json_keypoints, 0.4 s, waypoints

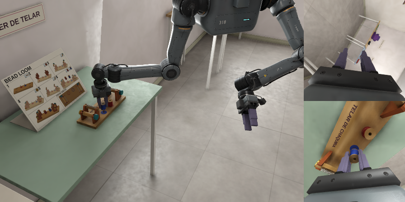R -68 -650 67, 0 1 -100, -2 100 1, 26. L 480 -116 210, 83 -30 -47, 49 0 87, 41. Base. Camera 1187 -824 952, -77 28 -57, 33 94 1
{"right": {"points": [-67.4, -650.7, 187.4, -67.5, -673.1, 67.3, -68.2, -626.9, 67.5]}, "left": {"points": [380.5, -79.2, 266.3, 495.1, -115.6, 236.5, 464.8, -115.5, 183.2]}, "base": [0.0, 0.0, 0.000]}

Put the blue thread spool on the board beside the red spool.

{"right": {"points": [-66.5, -651.1, 185.3, -66.7, -660.7, 65.3, -67.0, -640.5, 65.4]}, "left": {"points": [380.5, -79.6, 266.3, 495.1, -116.0, 236.5, 464.8, -115.9, 183.1]}, "base": [-0.2, -0.1, 0.000]}
